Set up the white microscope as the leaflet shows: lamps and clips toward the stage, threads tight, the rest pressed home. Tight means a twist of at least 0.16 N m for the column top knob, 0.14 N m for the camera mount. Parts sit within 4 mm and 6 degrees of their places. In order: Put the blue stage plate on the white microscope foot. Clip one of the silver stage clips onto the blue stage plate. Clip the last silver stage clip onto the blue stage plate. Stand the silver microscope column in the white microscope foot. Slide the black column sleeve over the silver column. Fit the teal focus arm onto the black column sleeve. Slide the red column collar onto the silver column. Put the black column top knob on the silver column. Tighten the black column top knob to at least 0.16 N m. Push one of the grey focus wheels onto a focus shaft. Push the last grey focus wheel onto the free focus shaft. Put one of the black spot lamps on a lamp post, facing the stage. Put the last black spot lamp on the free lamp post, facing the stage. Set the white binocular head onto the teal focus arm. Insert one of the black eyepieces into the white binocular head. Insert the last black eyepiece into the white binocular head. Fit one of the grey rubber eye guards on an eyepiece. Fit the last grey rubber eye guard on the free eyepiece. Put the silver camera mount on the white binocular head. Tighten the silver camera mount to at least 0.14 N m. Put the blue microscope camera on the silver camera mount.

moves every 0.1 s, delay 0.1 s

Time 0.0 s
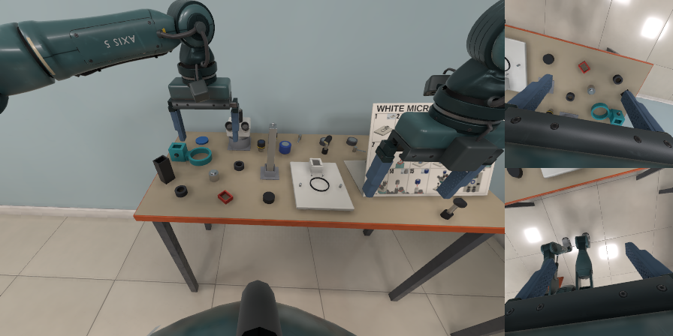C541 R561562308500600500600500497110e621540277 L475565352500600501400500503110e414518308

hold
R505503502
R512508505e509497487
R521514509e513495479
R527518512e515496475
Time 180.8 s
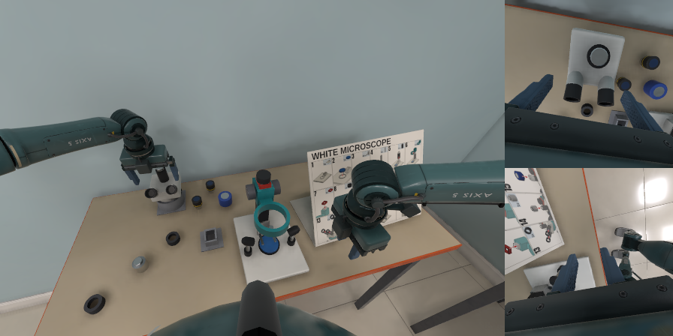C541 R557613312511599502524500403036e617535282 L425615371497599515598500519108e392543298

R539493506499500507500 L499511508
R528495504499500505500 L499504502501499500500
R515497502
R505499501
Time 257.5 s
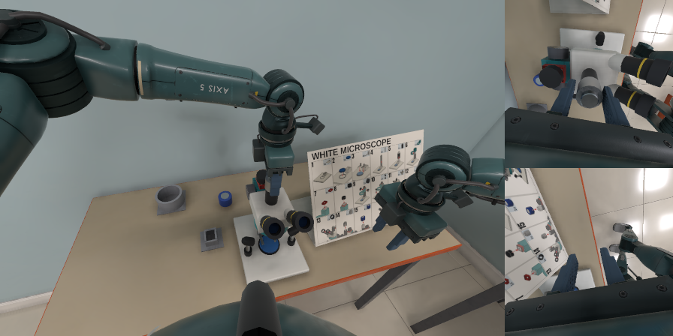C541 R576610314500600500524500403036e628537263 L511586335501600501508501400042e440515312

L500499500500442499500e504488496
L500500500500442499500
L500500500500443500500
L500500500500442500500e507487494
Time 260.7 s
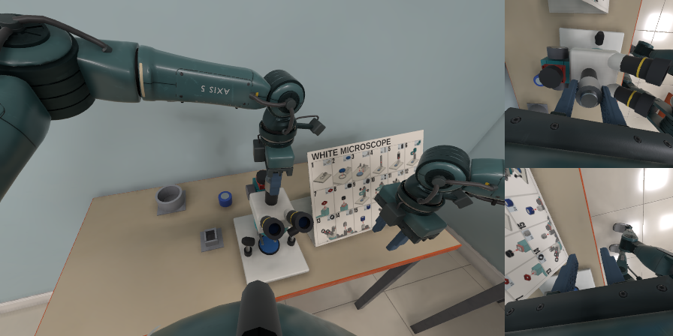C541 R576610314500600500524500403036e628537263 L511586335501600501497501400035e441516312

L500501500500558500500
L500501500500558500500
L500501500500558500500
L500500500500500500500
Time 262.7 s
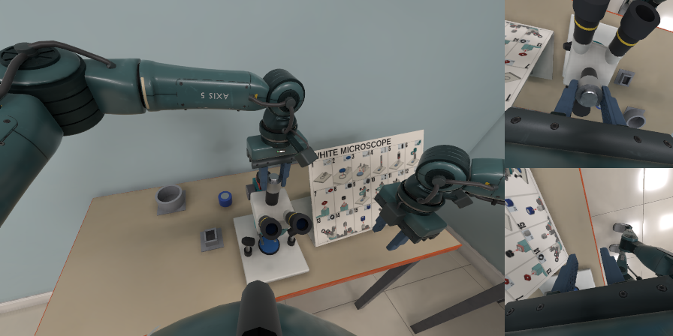C541 R576610314500600500524500403036e628537263 L511586335501600500403501475036e439523314

hold
L500500499500506500500
L500500499500510500500
L500500499500508500500e499497499
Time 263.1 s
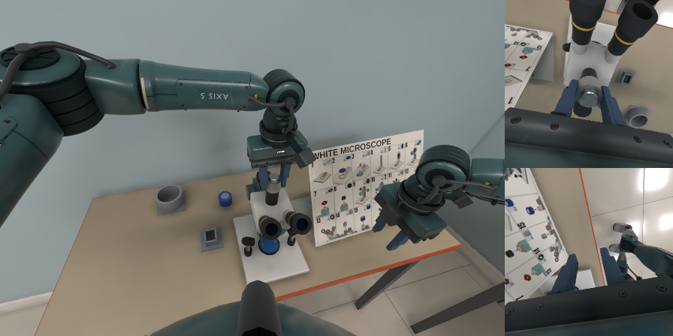C541 R576610314500600500524500403036e628537263 L511586335501600500402501478035e439523314

hold
hold
L499500500500507500500
L499500500500513500500
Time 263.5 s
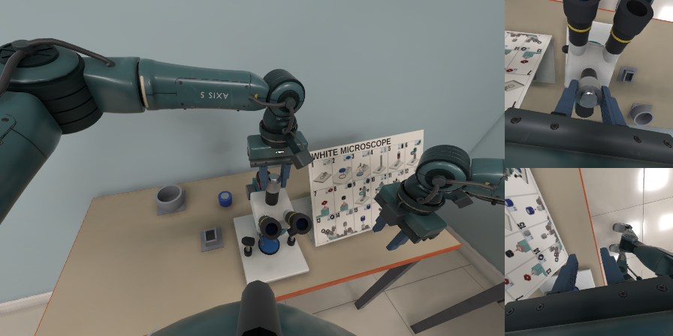C541 R576610314500600500524500403036e628537263 L511586335501600500401501486035e439522314

L500500500500510500500
hold
L500500500500502500500
hold
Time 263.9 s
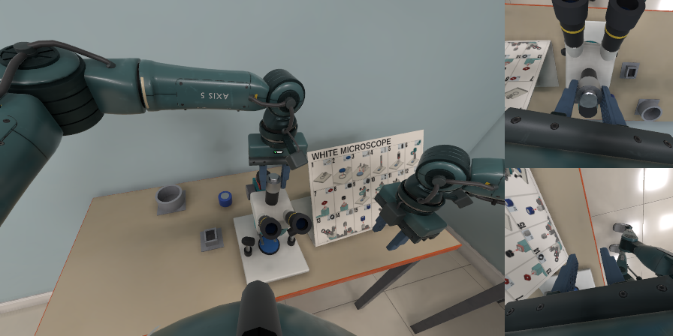C541 R576610314500600500524500403036e628537263 L511586335501600500400501496035e439522314

hold
L499500500500496500500
L499499500500493500490
L499499500500494500500
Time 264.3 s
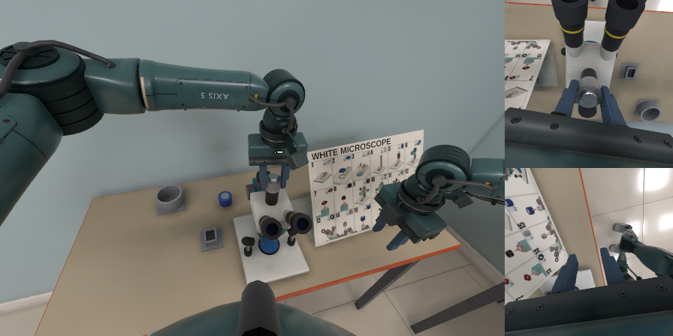C541 R576610314500600500524500403036e628537263 L511586335501600500400501493035e439522314

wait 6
L499499499
hold
hold
hold
L500498499500499500514
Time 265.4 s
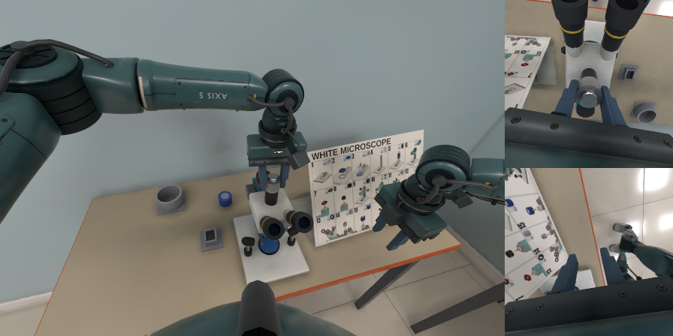C541 R576610314500600500524500403036e628537263 L511586335501600500401501490035e439522314

hold
hold
hold
L500499500
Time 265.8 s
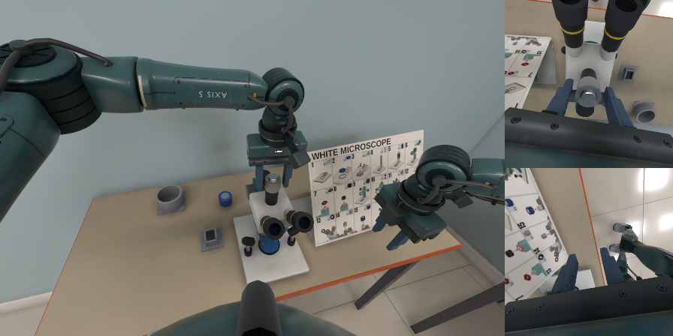C541 R576610314500600500524500403036e628537263 L511585335501600501401501489049e439522314

L500490500
L498480500500500500507
L492472501500496499500
L483471503500491498515
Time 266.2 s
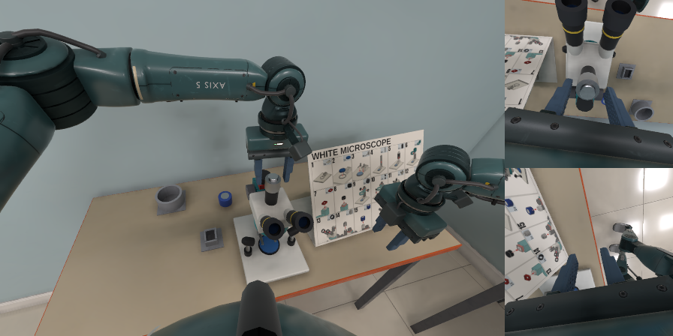C541 R576610314500600500524500403036e628537263 L511581335501600501401501489051e438520313

L468483507500481497500
L458500511499473496507
L461519518498470496500
L470532523497469496500e474515497
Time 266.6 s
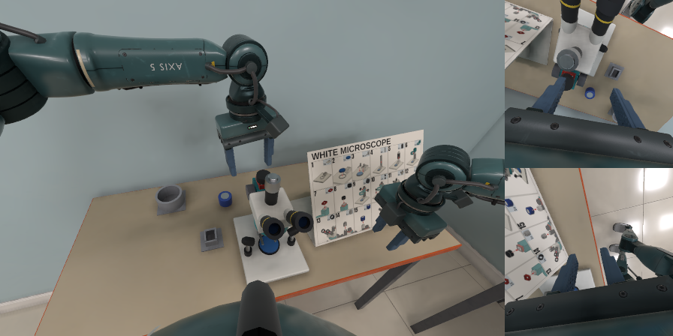C541 R576610314500600500524500403036e628537263 L496575339506600501409506459072e425517311

L477541526497469495500e483520500
L480544528497469495500e488523501
L481547529496469495500
L481546529496469495500
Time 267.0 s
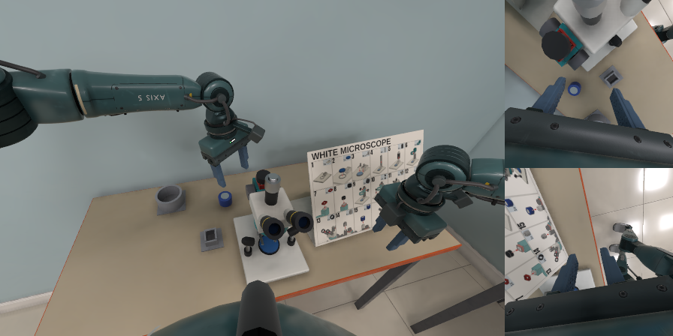C541 R576610314500600500524500403036e628537263 L487593350513599500438508422072e417525311

L482546529497470495500
L482545529497470495500
L481545529497470495500
L482545529497470496500
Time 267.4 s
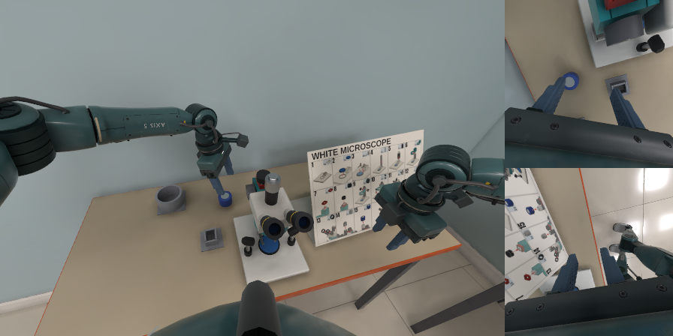C541 R576610314500600500524500403036e628537263 L479612363520598501479506402072e416537311

L483543528497472496500
L486538524497475496500
L493531517499483497500
L500523509500492499500
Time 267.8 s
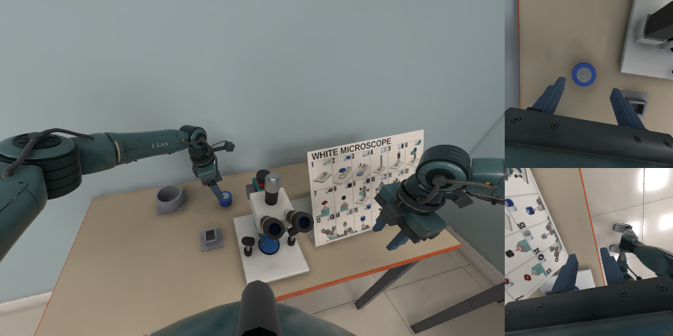C541 R576610314500600500524500403036e628537263 L473628373525597504515501401072e419550312

L502513503
hold
L500500501501500500500
hold
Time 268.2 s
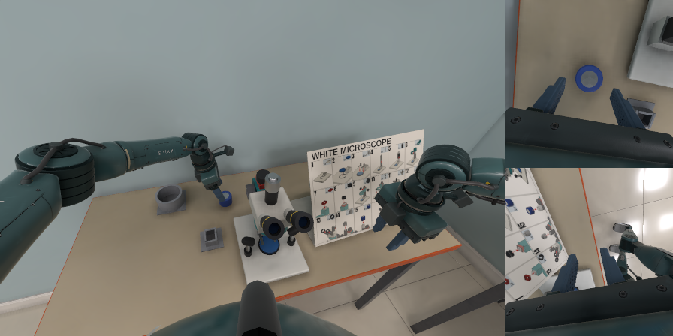C541 R576610314500600500524500403036e628537263 L472635375525597506522500403072e423554312

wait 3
L500500500
hold
hold
L502510500499499500500
L505519499499499500496
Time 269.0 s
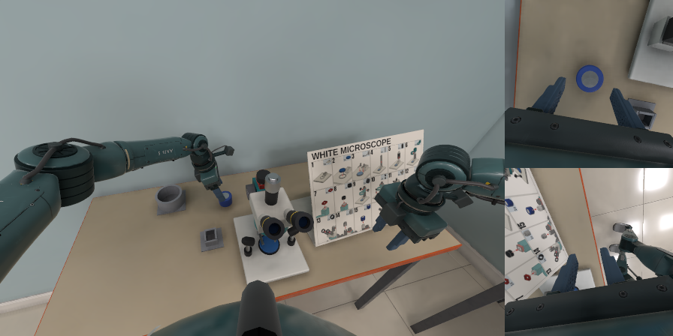C541 R576610314500600500524500403036e628537263 L473635376525597507523501403072e423554312

L507524499
L506523501500500500493
L505521501
L505517501
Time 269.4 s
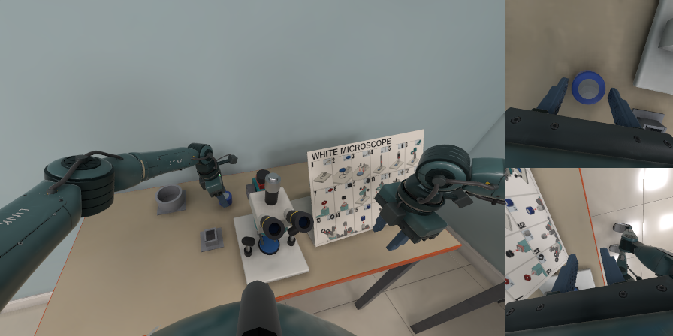C541 R576610314500600500524500403036e628537263 L475645376525597506523500403064e429561312

L503510501
hold
hold
L500500500500500500460
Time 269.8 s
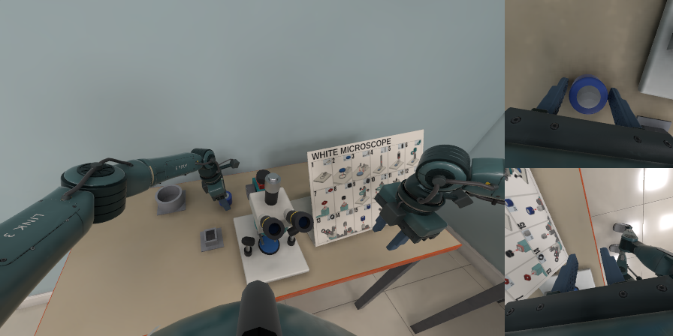C541 R576610314500600500524500403036e628537263 L476648376525597506523500403064e433564311

L500500500500500500460
L500500500500500500460
L500500500500500500460
L500500500500500500490
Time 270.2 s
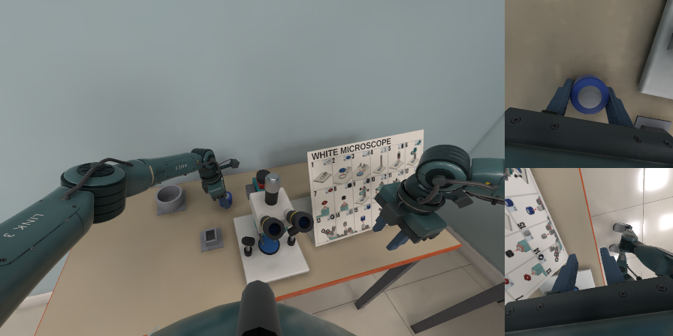C541 R576610314500600500524500403036e628537263 L476648376525597506523500403049e433564311

L500500500500500500490
L500500500500500500490
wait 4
L500489500
L501476499
L506462497
L512454493e483466505
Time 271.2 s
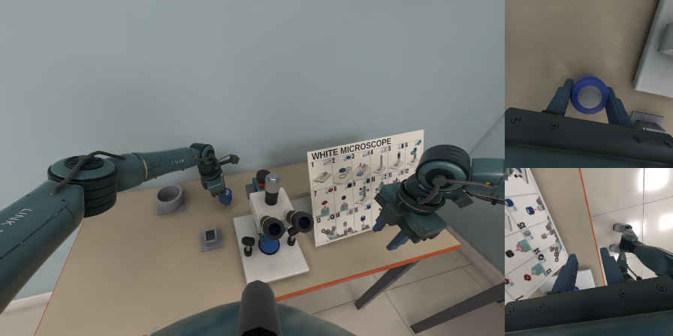C541 R576610314500600500524500403036e628537263 L476642376525597506524500403049e430561312

L517448491
L519445488
L520443487
L520443488
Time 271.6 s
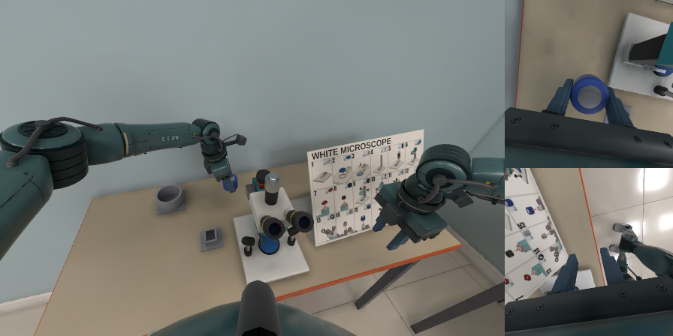C541 R576610314500600500524500403036e628537263 L482622372525597506523500403049e423546313

L521443488
L521443488
L521444488
L520444487e508468498
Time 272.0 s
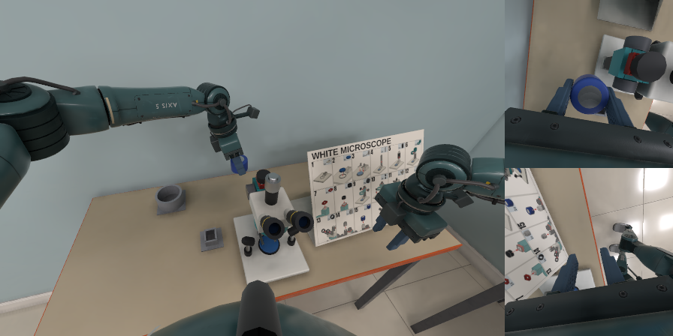C541 R576610314500600500524500403036e628537263 L492595366525597506523500403049e422532313

L521444485
L522448482
L524459471
L525470460
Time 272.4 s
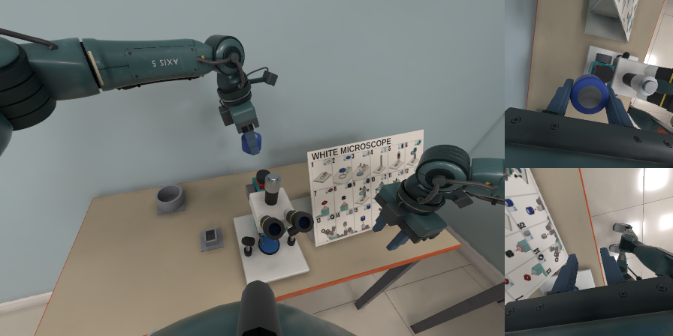C541 R576610314500600500524500403036e628537263 L501573358525597506523500403049e426519312

L524484454
L521495456
L514505467499500500500
L508510480
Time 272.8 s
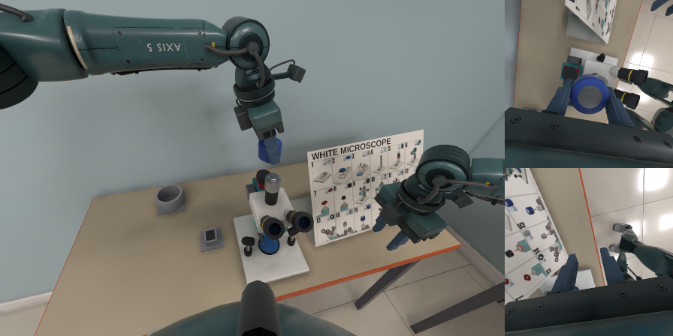C541 R576610314500600500524500403036e628537263 L510567340525597506523500403049e426512310

L504508491
Le500497499
hold
hold
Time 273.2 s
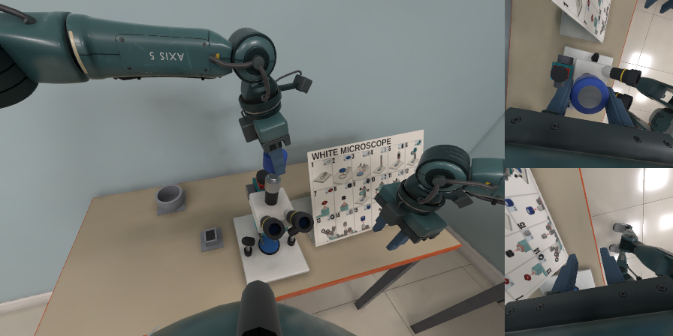C541 R576610314500600500524500403036e628537263 L512570336525597505523499403049e427512309

hold
L500502500
L500505499
L500506498501500500500
L500505499
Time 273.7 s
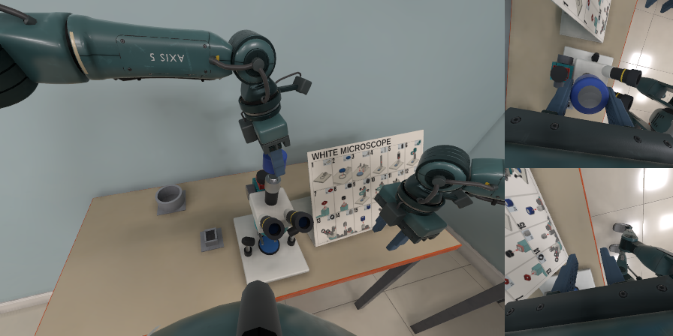C541 R576610314500600500524500403036e628537263 L512571336525597505523499403049e427512309

L500505499
L500506499
L500506499
L500505500
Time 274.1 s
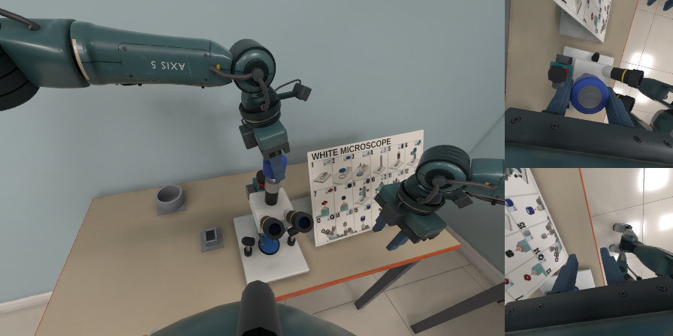C541 R576610314500600500524500403036e628537263 L512573335525597506523500403049e427513310

L500505500
L500506500
L500507500
L500506500
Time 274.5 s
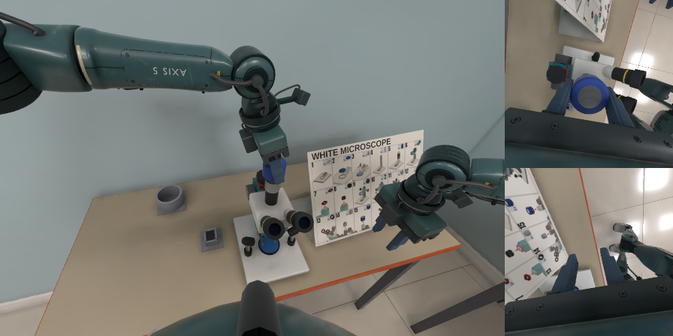C541 R576610314500600500524500403036e628537263 L512576335525597506523500403049e427514310

hold
hold
hold
L500502501
L500501501500500500514
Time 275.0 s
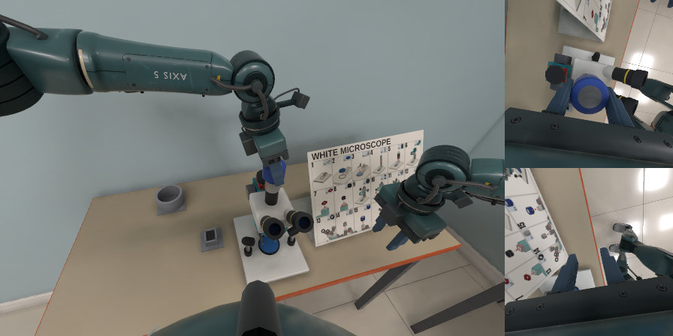C541 R576610314500600500524500403036e628537263 L512577335525597506523500403049e427514310

hold
hold
hold
L500498499
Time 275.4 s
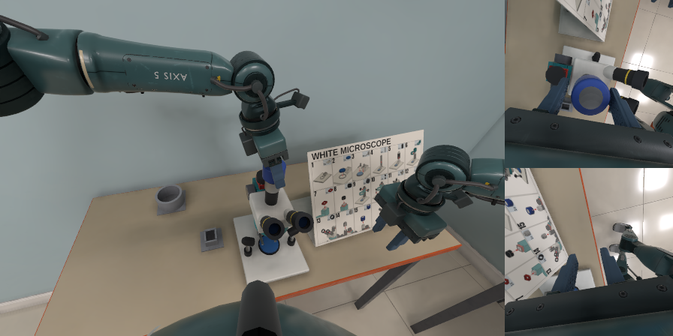C541 R576610314500600500524500403036e628537263 L512577335525597506523500403063e427514310

L497489499
L493479498
L486472497500500501500
L476471495
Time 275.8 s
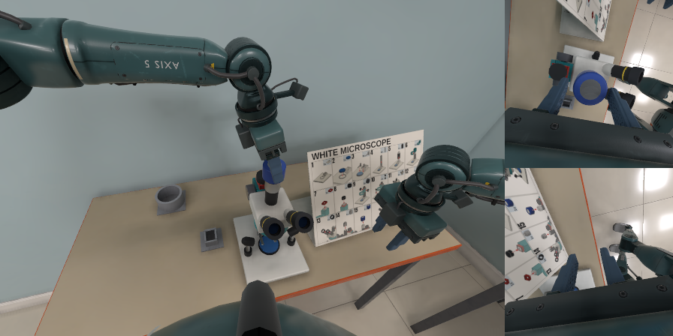C541 R576610314500600500524500403036e628537263 L510571335525597506523500403063e425512309

L461479492499500503500
L449490489498500504500
L443496489498500505500e457497479
L441497488498500506500e457498476
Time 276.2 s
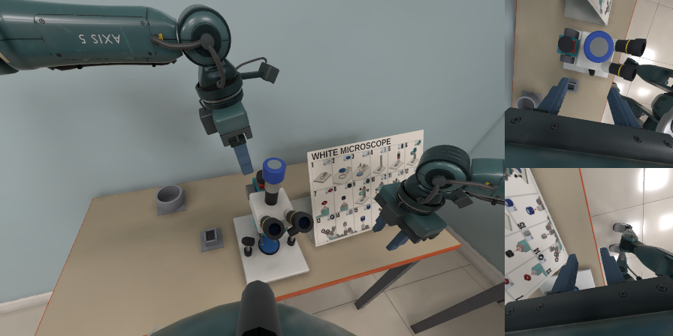C541 R576610314500600500524500403036e628537263 L492564331521598505524500403063e413509304

L440497487498500506500e458502474
L440497488498500506500e460505472
L440497488498500506500e462507470
L440497488498500506500e464509468
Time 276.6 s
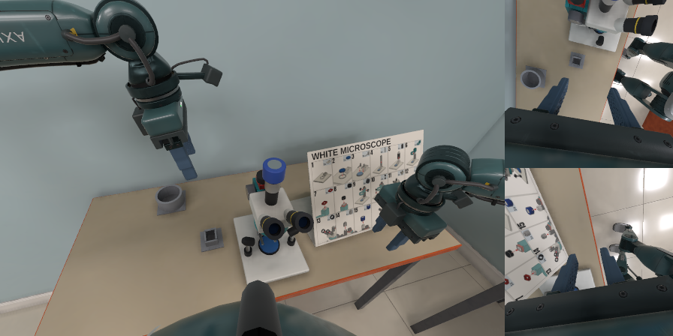C541 R576610314500600500524500403036e628537263 L467562326513599503524500403063e394509293

L440497488498501506500e466511467
L441497488498501506500e469513467
L444497489498500506500e473514468
L449497490499500505500e478514470
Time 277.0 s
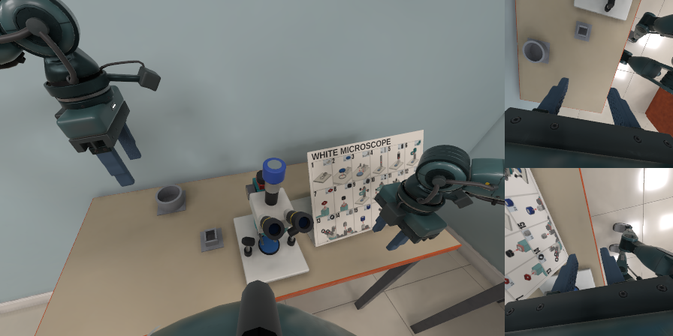C541 R576610314500600500524500403036e628537263 L445561322506600501523500403063e380514279

L459498492499500504500
L470499494499500503500
L484500497
hold
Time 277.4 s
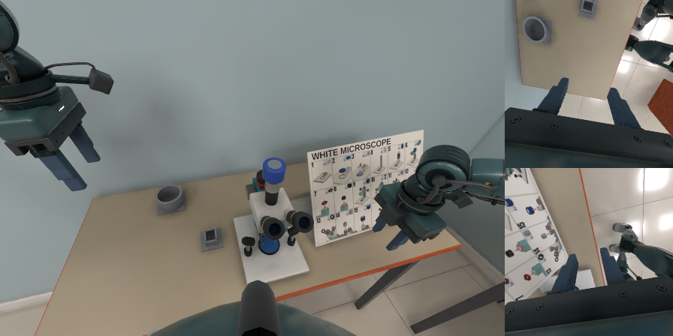C541 R576610314500600500524500403036e628537263 L426560318501600500523500403063e372520268

hold
hold
hold
hold
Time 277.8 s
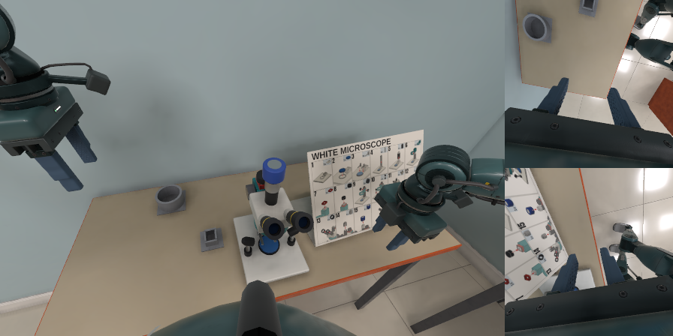C541 R576610314500600500524500403036e628537263 L426560318500600500523500403063e372520268

hold
hold
hold
hold
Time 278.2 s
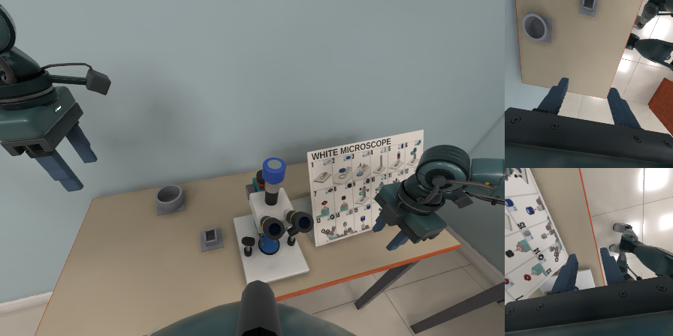C541 R576610314500600500524500403036e628537263 L426560318500600500523500403063e372520268

hold
hold
hold
hold
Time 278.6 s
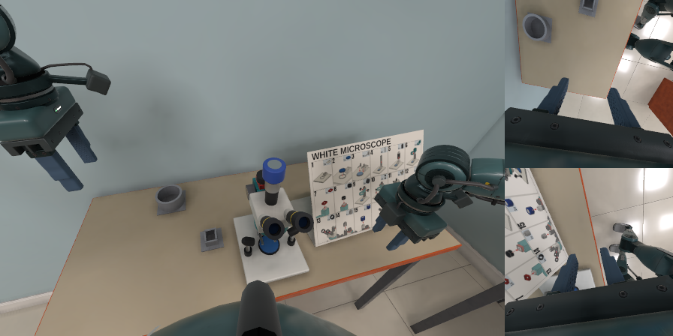C541 R576610314500600500524500403036e628537263 L426560318500600500523500403063e372520268

done
